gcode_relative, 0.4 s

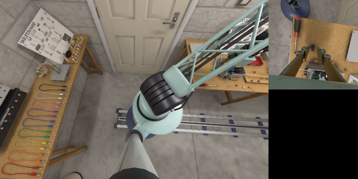R -162 -650 896, 6 6 -100, 67 -74 0, 38. Base. Head -45 69. Camera 20 170 1627, 26 -26 -93, -71 -71 0

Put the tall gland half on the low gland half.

G91 G1 X-0.1 Y0.0 Z-7.4 A0.0 B0.0 C0.0 S29.1
